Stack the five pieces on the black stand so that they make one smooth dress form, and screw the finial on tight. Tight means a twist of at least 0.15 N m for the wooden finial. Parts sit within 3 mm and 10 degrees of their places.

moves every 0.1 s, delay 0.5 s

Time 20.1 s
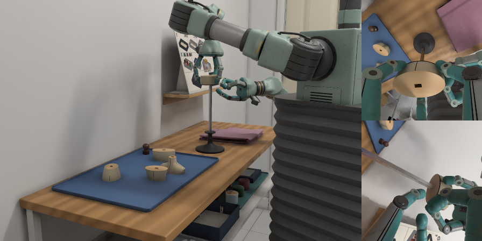C511 R538536606405500468500400499010t500500647i516510608m483510608e649579619 L528525603496600496547506588061t500536646i532479646m464477646e506472540

L501499499
Lt499493498m520510494
hold
Lt500497499i492502498m511505498
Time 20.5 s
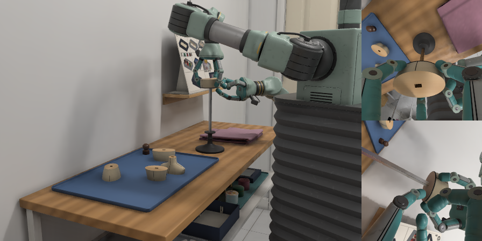C511 R538536606405500468500400499010t500500647i516510608m483510608e649579620 L528528603496600495547506588061t500536646i532479646m464478646e505474540

Lt500499500i500500501m501500500
Lt500501500i501499500m499499500
Lt500502500i502498500m498498500
Lt500504500i503498500m497498500
Lt500510500i507496500m494496500
Lt500511500i509496500m492497500
Li507498500m496499500
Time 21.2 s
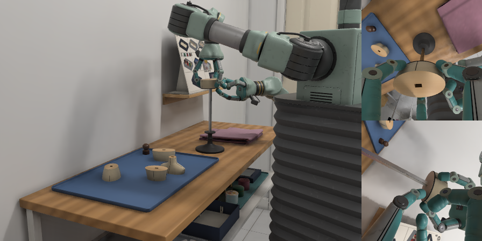C511 R538536606405500468500400499010t500500647i516510608m483510608e649579620 L528529603496600496547506588064t500537646i533479647m463477646e505474540

Lm499501500
Li502500500
R501503499501500499500t500500499 L501490499
R501510499501500496500 L501474499
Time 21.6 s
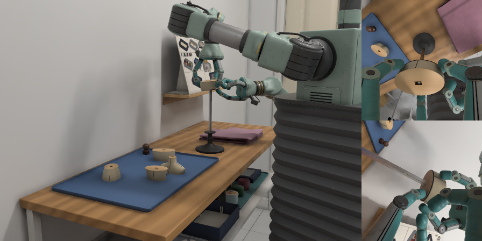C511 R538536606405500468500400499010t500500647i516510608m483510608e649579620 L528529603496600496547506588079t500546646i539475647m457474647e505474540

R501518500502500493500 L491462491501500500500t500501501
R502525500503500490500 L476459476
R502529500504500489500 L458468458501498499500
R501531499504500488500t500501500 L446481444501495499500
R500532498504500488500e504495509 L439497437501491499500
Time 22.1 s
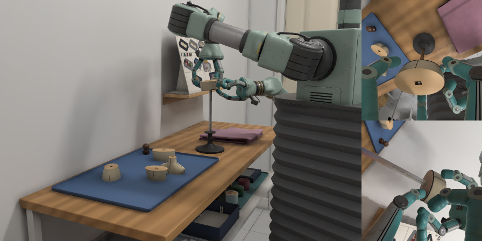C511 R538536606405500468500400499010t500500647i516510608m483510608e649579620 L528528603496600495547506588084t500550646i543475647m456474647e505474540

R499532497504499488500 L437509436501486500500
R500532499504500488500t500501500 L439521437500482500500
R500531500504500488500 L442529439500479500500
R500531500504500488500 L445537441500476500500
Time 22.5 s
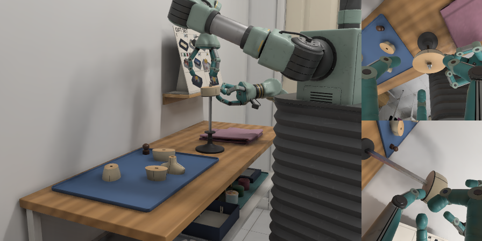C511 R538544606406509468491400496010t500499646i516510608m483510608e650579621 L523517598496600496546505588085t500551647i543475647m456475647e505467533

R500531500504500488500 L447544443501474500500
R500530499504500488500 L448549445501473500500
R501527499504500490500 L447552446501473500500
R503522499503500492500 L447553446500472500500
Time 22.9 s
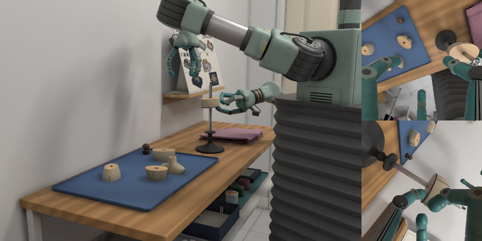C511 R538555605408523468479403492010t500500647i516510608m483510608e652578623 L503518578498600498535503594085t500551647i543475647m456475647e498470510

R505516501502500495500 L448553446500472500500
R507511502501500497500 L450552446501473501500
R509508502 L451552447501474501500
R509507502 L451552447501475501500
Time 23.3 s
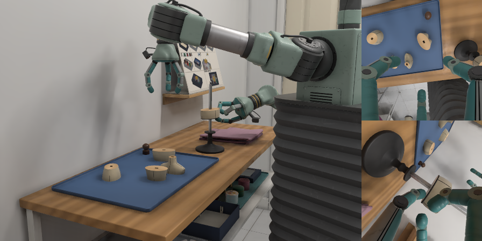C511 R537565606412536470466407488010t500500647i516510608m483510608e652577624 L485531560499600498509502600085t500551647i543475647m456475647e495481492

R509506502 L450552448501477501500
R509506503e509499502 L454548452501480501500
R509507503 L461542460501483501500
R508506503 L473530471501488502500
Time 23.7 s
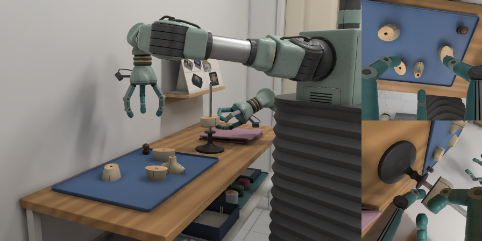C511 R538572606415543471459410485010t500500647i516510608m483510608e653577624 L466551541500600499475501597085t500551647i543475647m456475647e496495476

hold
Rt500499500 L495506493
L500500498
hold
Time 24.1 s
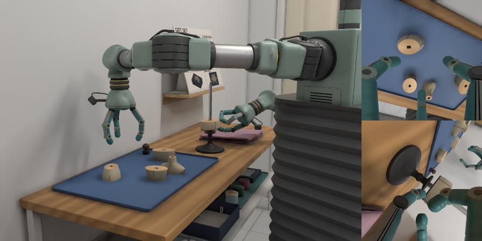C511 R540575606415544471459410485010t500500647i516510608m483510608e655578624 L452566527501600500454501589085t500551647i543475647m456475647e497500472

hold
hold
hold
L502497500
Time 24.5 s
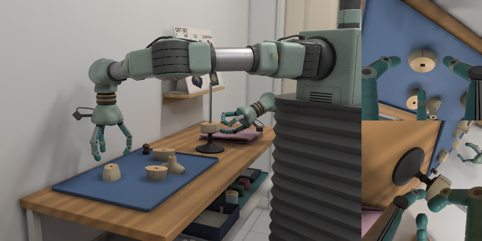C511 R542576607415544471459410485010t500500647i516510608m483510608e658577625 L445574519500600501445499584085t500551647i543475647m456475647e497503472

L503497501
hold
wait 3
L502508500t500498500i498502500m502501500
L502519500t500494499i492505499m508505499
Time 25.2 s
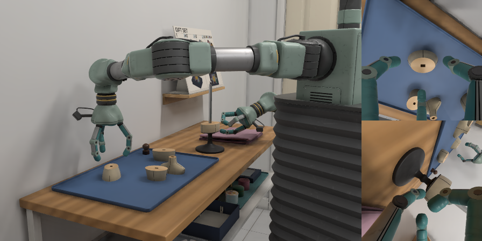C511 R542576607415544471459410485010t500500647i516510608m483510608e658578625 L445574519499600500445499584085t500551647i543475647m456475647e497503472

L503529500t500498500i497502500m503502500
L502533500t500492499i491505499m509506499
L502532500500500500500t500501500i503499500m498499500
L501528500i503498500
L501519500
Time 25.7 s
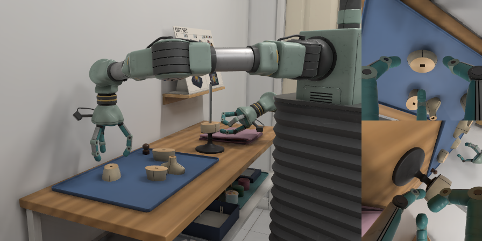C511 R542576607415544471459410485010t500500647i516510608m483510608e658577625 L445575520499600501445499583083t500550647i543475647m457475647e497503472

hold
L501502500500500500500
hold
hold
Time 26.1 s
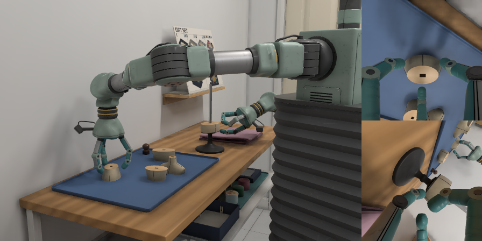C511 R542576607415544471459410485010t500500647i516510608m483510608e658578625 L445585520499600500445500584072t500545646i538479646m462479646e496506473

L502498499
hold
Lt500496500i496502500m504502500
Lt500495500i496503500
Lt500495500i496503500m504502500
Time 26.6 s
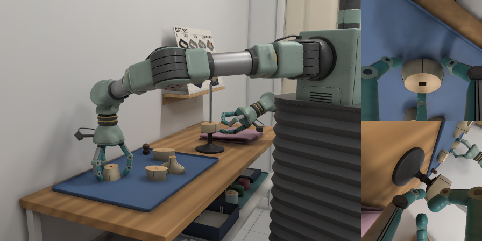C511 R542576607415544471459410485010t500500647i516510608m483510608e658578625 L445589520500600500445500584078t500547647i541476646m459477646e496508475

Lt500495500i496503500m504502500
Lt500495500i496502500m504502500
Lt500495500i496502500m504502500
Lt500495500i496502500m504502500
Lt500495500i496502500m504502500
Lt500501500i496502500m499500500
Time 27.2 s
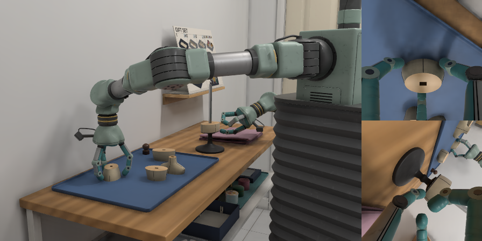C511 R542576607415544471459410485010t500500647i516510608m483510608e658578625 L445589520500600500445500584070t500543647i537479646m463479646e496508475

Lt500497499i496502499m504503499
Lt500491497i490506497m511507497
Lt500485496i485509495m518510495
Li484508495m518510494
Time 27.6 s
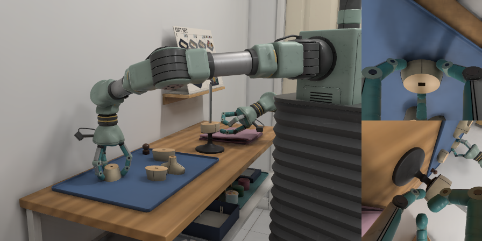C511 R542576607415544471459410485010t500500647i516510608m483510608e658578625 L445589520500600500445500584060t500537647i533481646m466480646e496508475

hold
Lt500489497i485505496m518512494
hold
Li485504496
L502498500
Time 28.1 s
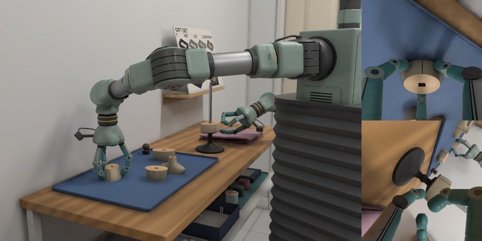C511 R542576607415544471459410485010t500500647i516510608m483510608e658578625 L445589520500600500445500584055t500534646i530484646m467480646e496508475

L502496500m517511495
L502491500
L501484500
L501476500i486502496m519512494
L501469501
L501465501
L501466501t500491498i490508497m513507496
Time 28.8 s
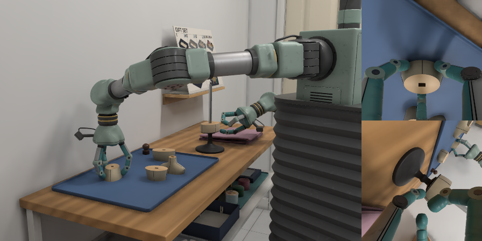C511 R542576607415544471459410485010t500500647i516510608m483510608e658578625 L445589520500600500445500584054t500533646i529484646m466481646e496508475

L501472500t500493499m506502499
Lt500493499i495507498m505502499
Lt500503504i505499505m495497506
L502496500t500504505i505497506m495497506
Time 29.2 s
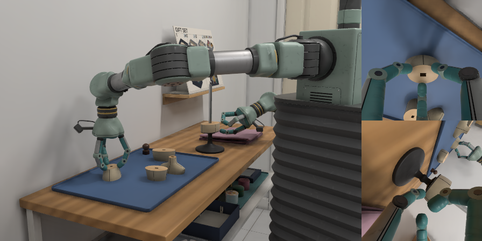C511 R542576607415544471459410485010t500500647i516510608m483510608e658578625 L445582520500600500445500584034t500526644i519485643m478488643e496506473

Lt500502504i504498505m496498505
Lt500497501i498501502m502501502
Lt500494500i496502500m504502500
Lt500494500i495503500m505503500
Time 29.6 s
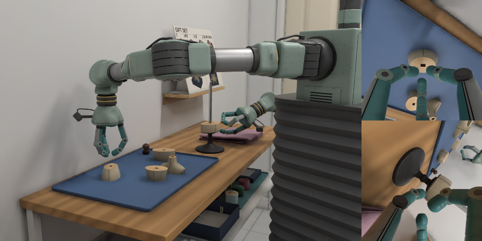C511 R542576607415544471459410485010t500500647i516510608m483510608e658578625 L445574520500600500445500584014t500517642i512493641m487493641e497504472

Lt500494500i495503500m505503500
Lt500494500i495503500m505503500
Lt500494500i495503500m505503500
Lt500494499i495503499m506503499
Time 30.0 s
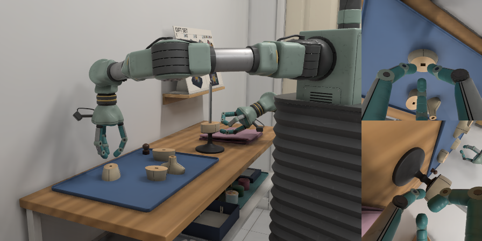C511 R542576607415544471459410485010t500500647i516510608m483510608e658578625 L445574520500600500445500584022t500519647i516491647m483490647e497503472

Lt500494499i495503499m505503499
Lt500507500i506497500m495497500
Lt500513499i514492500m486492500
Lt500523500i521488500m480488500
